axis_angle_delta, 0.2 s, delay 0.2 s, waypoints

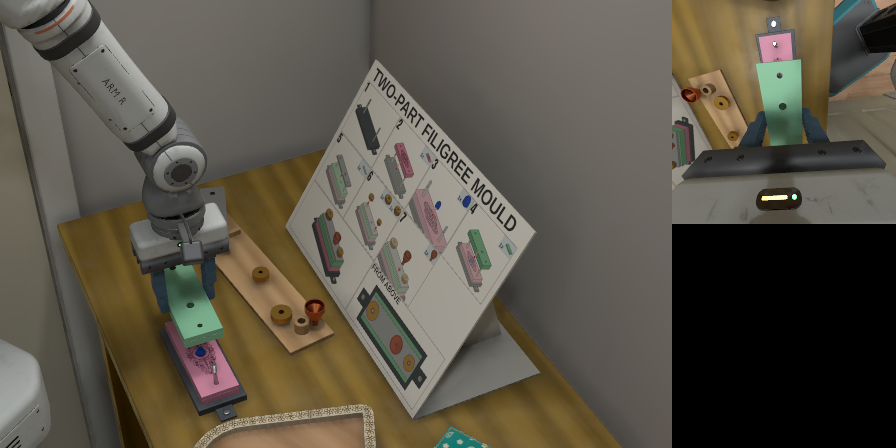R 346 -178 101, 0 1 -100, -81 58 1, 50. Base. Camera -438 -882 1093, 65 40 -65, 52 -86 0

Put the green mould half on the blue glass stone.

position: -2.0 -3.1 -1.0; rotation: -0.11 0.20 0.97 1.8; gripper: 4.0
base: 0.0 0.0 0.0
